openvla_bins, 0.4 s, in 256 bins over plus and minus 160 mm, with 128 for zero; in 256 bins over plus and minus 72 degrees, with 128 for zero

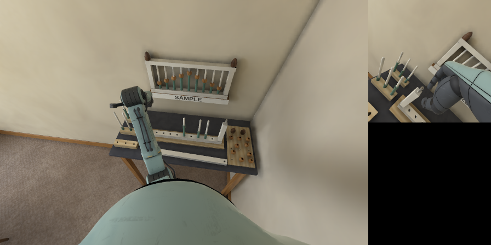R -211 -65 819, 0 56 83, -4 -83 56, 15, tips 20 32 149, 21 80 150, 8 52 89, -13 48 80. Base. Head -9 53. Camera 1687, 0 -61 -79

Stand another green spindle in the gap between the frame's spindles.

66 122 155 128 128 128 32 128 128 128 128 128 128 128 128 128 128 128 128 128 128 128 128 128
